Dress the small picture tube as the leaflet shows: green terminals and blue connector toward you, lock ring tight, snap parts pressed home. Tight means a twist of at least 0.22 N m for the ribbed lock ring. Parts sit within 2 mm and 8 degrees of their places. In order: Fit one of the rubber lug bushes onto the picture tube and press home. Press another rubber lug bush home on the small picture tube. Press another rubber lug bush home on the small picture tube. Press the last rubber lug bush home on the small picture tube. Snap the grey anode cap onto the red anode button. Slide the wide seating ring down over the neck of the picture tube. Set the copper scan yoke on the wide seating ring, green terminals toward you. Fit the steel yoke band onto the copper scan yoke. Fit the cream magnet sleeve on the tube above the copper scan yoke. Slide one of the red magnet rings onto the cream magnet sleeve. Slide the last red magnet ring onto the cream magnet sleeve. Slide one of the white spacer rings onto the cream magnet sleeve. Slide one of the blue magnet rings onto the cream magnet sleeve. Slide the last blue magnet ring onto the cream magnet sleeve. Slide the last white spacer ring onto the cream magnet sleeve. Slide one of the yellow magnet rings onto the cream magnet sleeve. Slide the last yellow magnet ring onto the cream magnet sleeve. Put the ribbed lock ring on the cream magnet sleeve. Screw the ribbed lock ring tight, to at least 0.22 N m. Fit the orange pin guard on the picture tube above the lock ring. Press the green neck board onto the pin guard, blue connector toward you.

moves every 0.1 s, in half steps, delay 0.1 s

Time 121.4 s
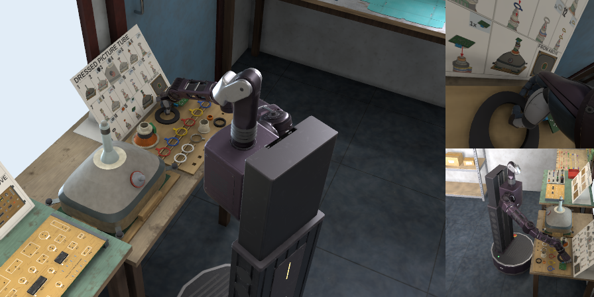C544 R453840654488599494461500592013t514519590i515552591m505537563r492534556l482533550e517774594

Ri500496501
Ri500496500
Ri500495500
Ri500495500
Ri501495500
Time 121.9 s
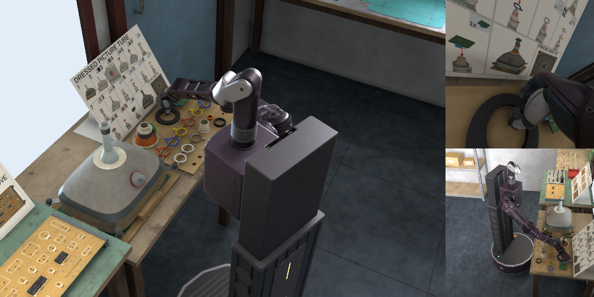C544 R453840654488599494461500592011t514518590i515547592m505537563r492534556l482533550e517774594

Rt500503500i500498499
Rt500509498i501494496m500500497r500500498l500500498
Rt501514496i502491493
Rt501513495i503489492r500500497
Ri503487491m500500497l501500498
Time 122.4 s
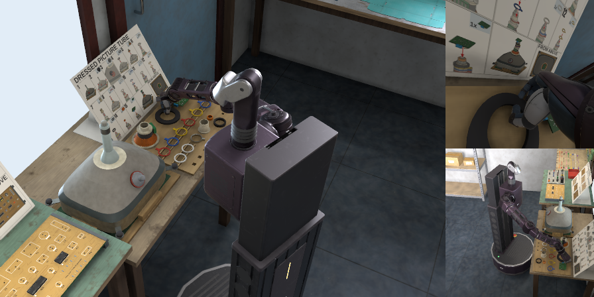C544 R453839654488599494461500592007t514522591i515548592m505537560r492534554l482533549e517774594

Rt500509495r500500498
Rm500500497r500500498l501500498
Rm500500497r500500498l500500498
hold
Rm500500498r500500498l500500498
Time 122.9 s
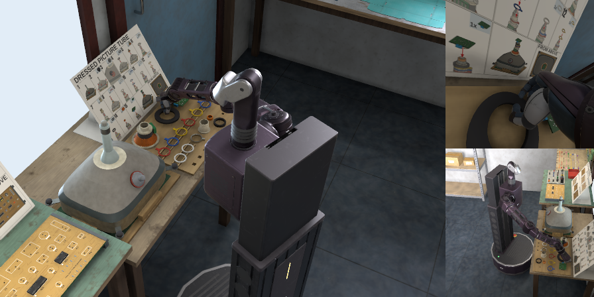C544 R453839654487599494461500592006t515523591i515548592m505537556r492533551l483533546e517774594

R501498498m500500498r500500498
R501496498
R500490500
R500486500m500501499r499501499l500501499
R499478497
R500472496
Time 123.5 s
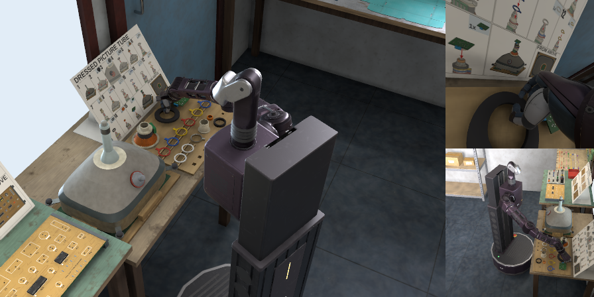C544 R453838654488599494461500592007t515524591i515548592m505537553r492534549l482534544e518772595

R498460490e521470518
R495448482499496502500t499508495r500501499l500501499
R487432466498490504500
R481422450496484505500
R473414433496480505500
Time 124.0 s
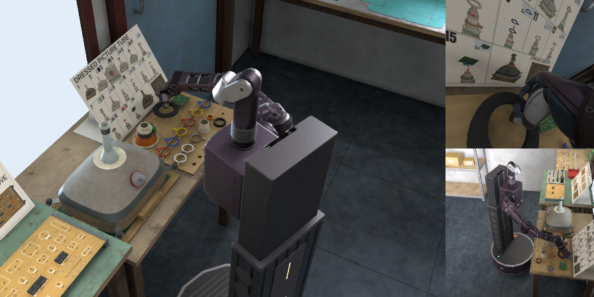C544 R451827650486599494458500591007t515524591i515548593m505538553r491535547l482535543e526764600

R467410422494478504500
R464408414494476504500
R464410409494476504500e512456508
R464414409494476504500e505458504
R463418407494478504500e495456502
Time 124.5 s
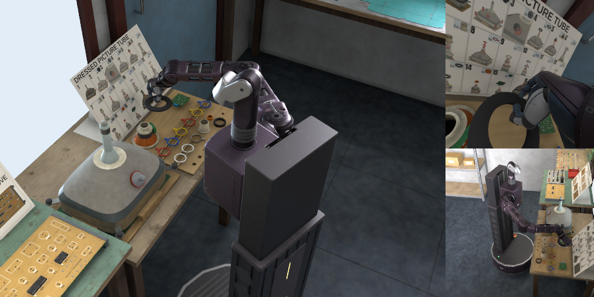C544 R445808633485598488444501583007t515524591i515549593m505538553r491535547l482535543e530757602

R461420406494476504500
R461420406492476503500
R461420406492476503500
R460422403492478503500
R458422403494478504500
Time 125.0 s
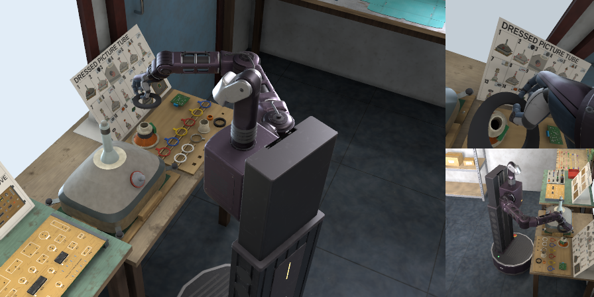C544 R436789612485597480429503571007t514524591i515549593m505538553r491535547l482535543e527747602

R458424403492478503500
R460424403492476503500e462460483
R461426402492476503500
R459428401494476504500
R459432401493478501500
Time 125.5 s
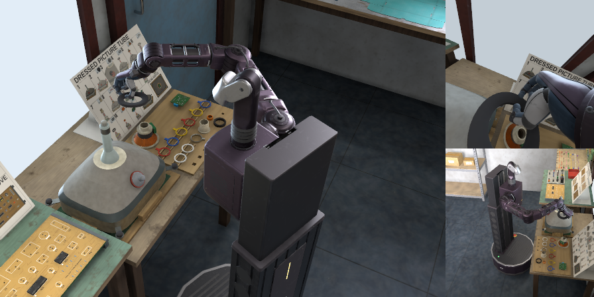C544 R425770587487595471416505554007t514524591i515549593m505538553r491535547l482535543e516737597

R458432398493478501500
R458432398493478501500
R458438398493478501500
R460444399493478501500
R461458406493480501500
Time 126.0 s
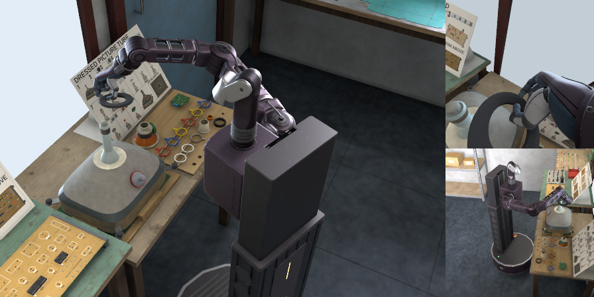C544 R415754563492593464408507538007t514524591i515549593m505538553r491535547l482535543e502731587

R466472419495484502500e455484458
R476498441497490501500e471492472
R486514463
R496516481500498500500
hold
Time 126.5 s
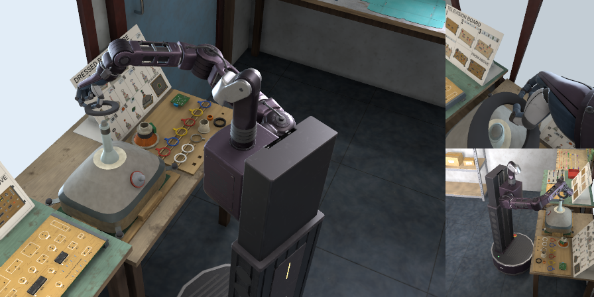C544 R409751548495592461404507529007t514524591i515549593m505538553r491535547l482535543e495729581

hold
hold
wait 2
R501500498t498508495i503485490r500501500
hold
R501500498
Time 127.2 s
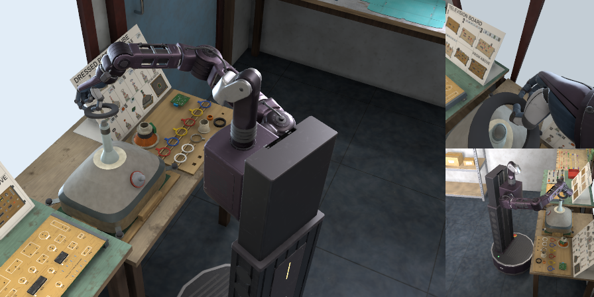C544 R409752548495592461404507528007t514524591i516549593m505538553r492535547l482535543e495730581

Rt499503497i502489493m500500499r500501499
hold
Ri502488492
R501500498504506502500
R500502496508518506500
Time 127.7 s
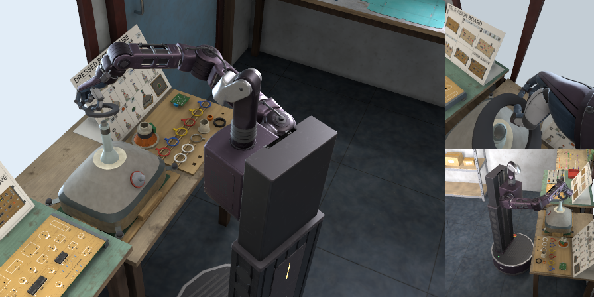C544 R409752548495592461404507528007t513523591i515548593m505538552r492536547l482535543e495730581

R500508496510522507500
R500522496
R501540498
R501562498
R501574498
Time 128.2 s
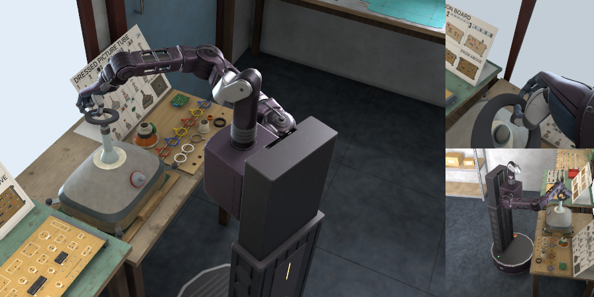C544 R409758548488593466408502539007t513523591i515548593m505538552r492536547l482535543e496730582

R501584498
R502582496e500538509
R502582496t501505497i503487491
R502574496t501504498i503488492
R502566496t501505497i503487491
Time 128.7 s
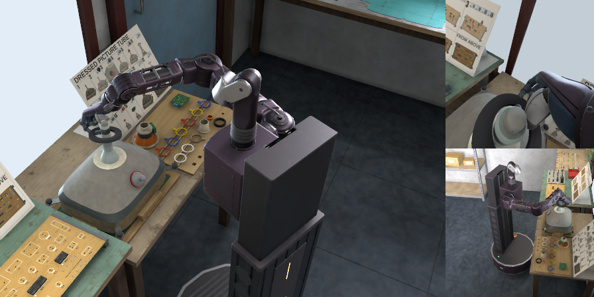C544 R409779548489593466408503538007t513524591i515549593m505538552r492536547l482535543e496741585

R500556496t500506496i503486490
R500544496t501508495i504484489
R500534496i503485489
R502524496i503485490
R502514496t500506496i503486491
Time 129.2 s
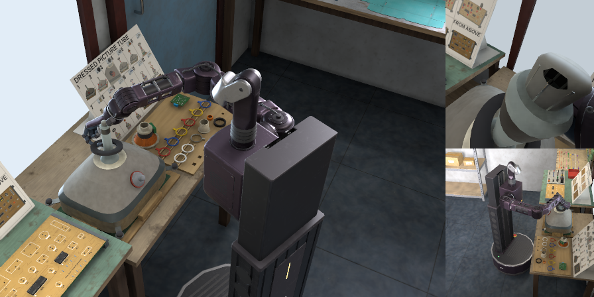C544 R408789548489593466408503538007t513524591i516549593m505538552r492536547l482535543e496747585

Rt500507496i502485490
hold
hold
R500504496502500501500t500503498i500492495
R499504497t500500499i499499500
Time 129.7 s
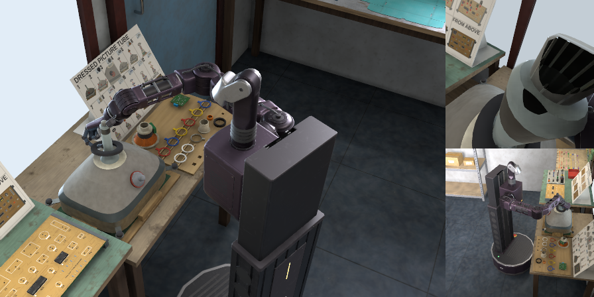C544 R408790548489593466408503538006t513524591i517549593m505538552r492536547l482535543e496748585

R498502499t500498500i499502500
Rt500495501i500504500
R499500497t499492501i499509498m500499502r500500501l500500501
Rt500492501i499509498m500499505r500498505l501497503
R500496496t500491500i499505499m500500506r500499504l500499504
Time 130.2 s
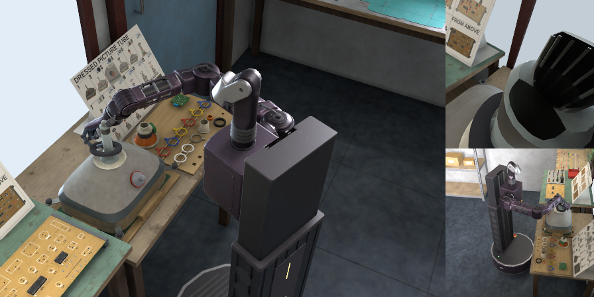C544 R408790548489594466408503538013t514522591i515557592m505537554r492536548l482535544e495748585

R499492497t500492499m500500506r500498506l501498504
R499482497t500491499i500499500m500500505l500500504
R499472497i500499500m500499504r500499504
R499464497r500500502
R499456497t502494500r500500502l500500501e501470498
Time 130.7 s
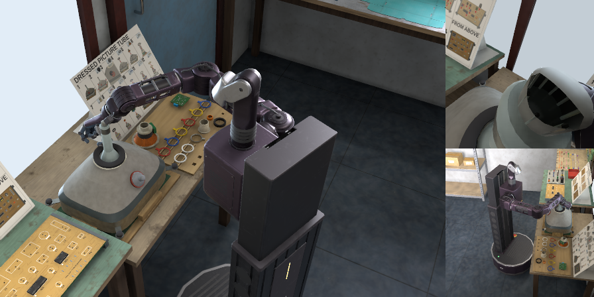C544 R407787549489594466408502538018t512517590i514558592m505536561r492534554l482533549e495747584

R502440496t502496500r500500501
R502424496
R502406496t503497500
R502396496t504498500
R501396494
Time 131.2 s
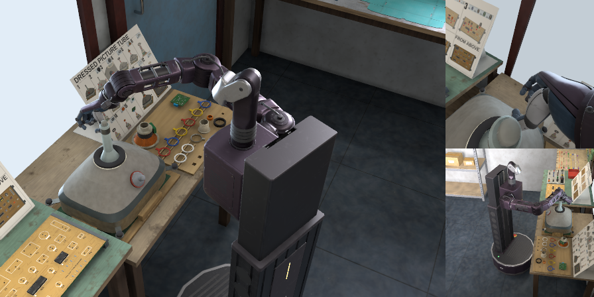C544 R407771549488593466408502538019t513515590i514558592m505536562r492534555l482533550e495739584

R501406494t504499500e498448484
R502424495t503500500e498454484
R501442498t499506501
R500468500t498506501
Rt497505500
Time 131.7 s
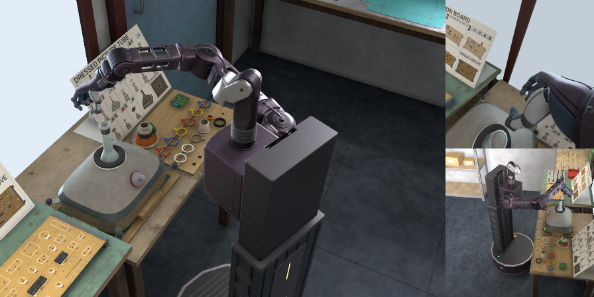C544 R407753548489594467408502538017t517517590i514558592m505536562r492534555l482533550e495728580

hold
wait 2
Rt500499503i499503505m500500504
Rt500490511i500513512m499503519
Rt501478514i502524513m499521536
Rt501473510i505526507m499542537
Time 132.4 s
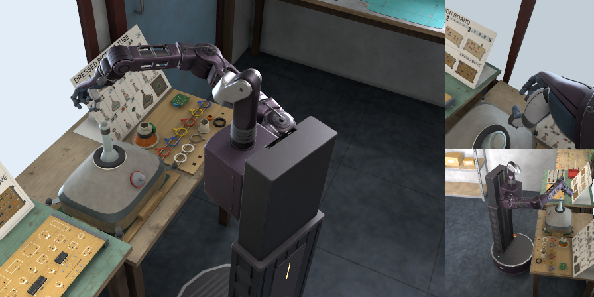C544 R407752549488594467408502538017t514519594i514562597m505536567r492534555l482533550e495727580

Rt499478503m501550525
Rt498488500i504508499m501534509
Rt498494499m501518501
hold
Rt499505501i501496501m500497500
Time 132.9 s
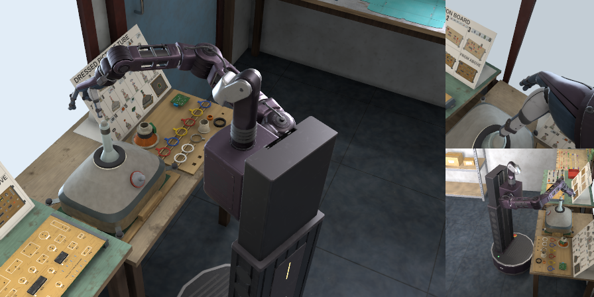C544 R407752549488594467408502538081t513490603i519589604m505586606r492534555l482533550e495727580

R502490501t500505501i500495501
R506480507i500494501
R515482524t500506501i500498501m500499500
R527496543497500501500t500502500i500499500m500499500
R535522564497498503500t500507501i500497500m500497500r500500499
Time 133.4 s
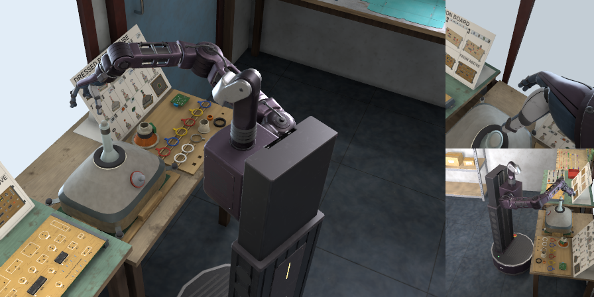C544 R408750550488594467408502538076t513495604i520583606m505584605r492534555l482533550e496726581

R540542577495496502500t500514502i500493501m500493500r500500498l500500498
R544562583495496502500t500498500i500500499m501500500r499500500l500500501
R545568581495496502500m500502500r500500501e562552552
R545576581495498502500
R544576579495496502500i500502500
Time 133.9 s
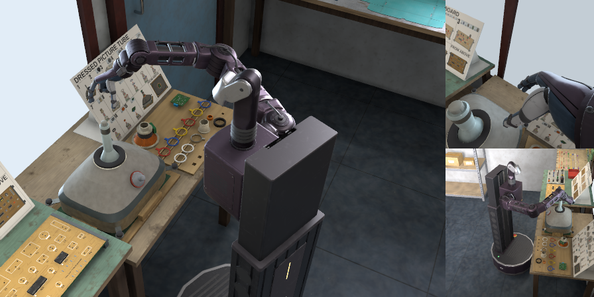C544 R418762570487592462407502536071t513498605i520581605m505582606r491534555l482533550e511738595

R542580578495496502500
R541582575496496505500
R541584575495498502500
R540584572495498502500
R539586570495498502500
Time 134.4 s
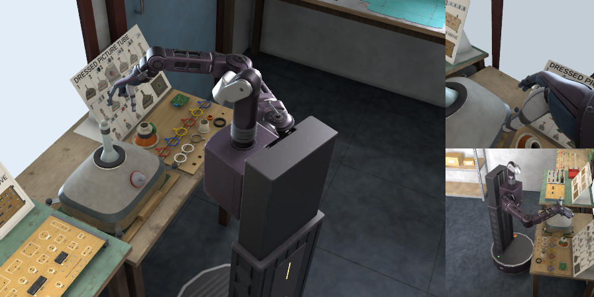C544 R428781589486590458406501533074t513496605i520583605m505583605r492534556l482533550e524753601

R537590569497496503500e535550505
R536592566497496503500
R532590560495496502500
R528586550495498502500
R521576538497498503500
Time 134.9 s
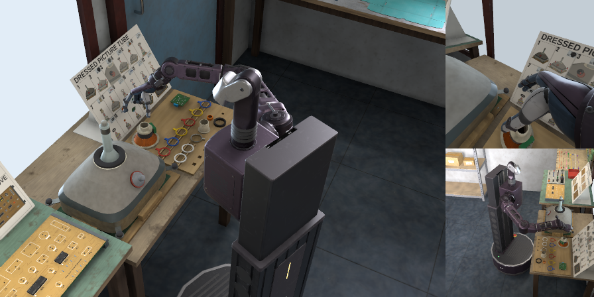C544 R436800604486588454405500531074t513496605i520583605m505583605r492534556l482533550e529763601

R513562521
R507548510
R503528503
R500510500500500500500
hold
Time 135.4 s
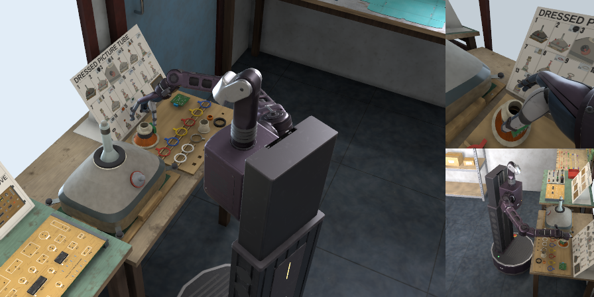C544 R439814609485587452405500530074t513496605i520583605m505583605r492534556l482533550e529772599

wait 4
R499498497
hold
hold
R499514497
R499528497
R500538496
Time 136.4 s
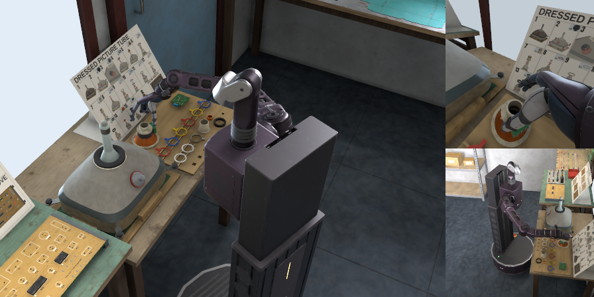C544 R439815609485586452404500530074t513496605i520583605m505583605r492534556l482533550e529772598

R499534497
R502530496501500498500
R501524498
R501518498
R499512497
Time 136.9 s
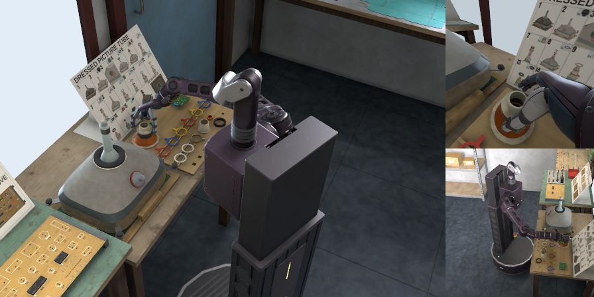C544 R439823609486587452404500530074t513496605i520583605m505583605r492534556l482533550e527776597

hold
hold
hold
Rt500504500i500495500m500495500
R502500501
hold
